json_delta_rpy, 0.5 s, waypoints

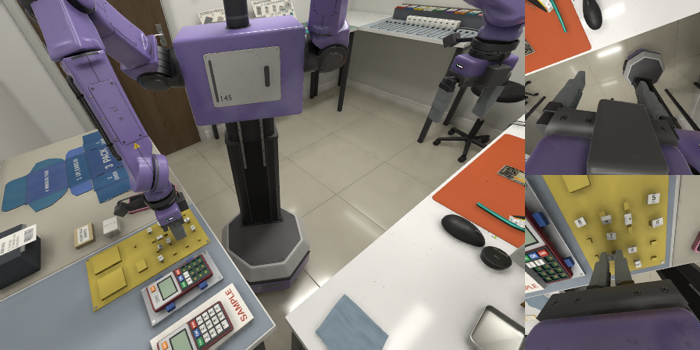R 407 -223 33, 0 0 -100, -92 -40 0, 14. L 349 472 257, 0 0 -100, 0 -100 0, 94. Base. Camera 807 -6 559, -74 3 -67, 11 99 -7

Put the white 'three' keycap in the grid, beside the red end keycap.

{"right": {"position": {"x": 79.2, "y": 18.0, "z": 26.2}, "rotation": {"roll": -0.1, "pitch": 0.0, "yaw": 4.5}, "grip": 0.10}, "left": {"position": {"x": -0.5, "y": 0.1, "z": 0.1}}}
